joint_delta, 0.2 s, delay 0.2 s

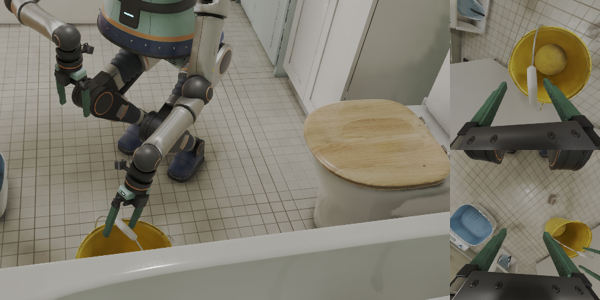R joints 67 8 -78 88 -113 97 -104, 411 16 556, 0 0 -100, 0 100 0, 80. L joints 32 15 -2 56 23 -68 69, 584 323 401, 37 -10 -92, -90 20 -38, 80. Torso joints 43. Camera 1255 916 1527, -67 -32 -67, -52 85 11

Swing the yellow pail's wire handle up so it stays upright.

L415538533725521361540500
